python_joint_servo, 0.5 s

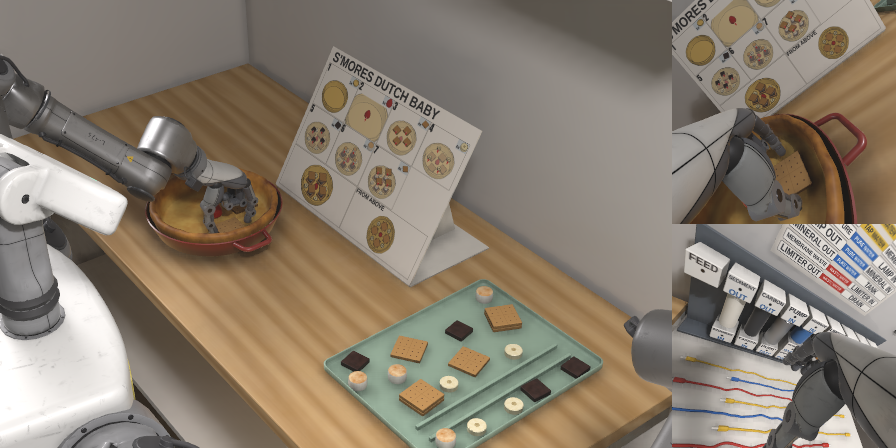R joints 64 71 -38 81 -115 80 -145, 713 -408 238, 0 0 -100, 97 -26 0, 104, tips 9 -10 133, 25 112 135, 7 113 135, -11 113 131. L joints 47 104 -85 111 44 -20 66, 529 593 32, 0 0 -100, -99 -13 0, 36, tips 13 -14 134, 16 -86 135, 7 -47 75, -11 -44 66. Torso joints 687. Base. Camera -81 -942 1163, 39 72 -57, 87 -48 -1
right.servo_j([1.113, 1.241, -0.671, 1.417, -2.015, 1.395, -2.527])
right.gripper.move(0.104)
right.move_thumb(0.009, -0.010, 0.133)
right.move_index(0.025, 0.112, 0.135)
right.move_middle(0.007, 0.113, 0.135)
right.move_ring(-0.011, 0.113, 0.131)
left.servo_j([0.816, 1.811, -1.489, 1.944, 0.765, -0.355, 1.158])
left.gripper.move(0.036)
left.move_thumb(0.013, -0.014, 0.134)
left.move_index(0.016, -0.086, 0.135)
left.move_middle(0.007, -0.047, 0.075)
left.move_ring(-0.011, -0.044, 0.066)
torso.move(0.687)
base.move(0.000, 0.000, 0.000)

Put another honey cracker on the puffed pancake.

right.servo_j([1.113, 1.240, -0.671, 1.416, -2.015, 1.395, -2.527])
left.servo_j([0.927, 1.857, -1.439, 2.031, 0.973, -0.494, 1.011])
left.move_thumb(0.013, -0.015, 0.134)
left.move_index(0.016, -0.087, 0.135)
left.move_middle(0.007, -0.047, 0.080)
left.move_ring(-0.011, -0.043, 0.071)
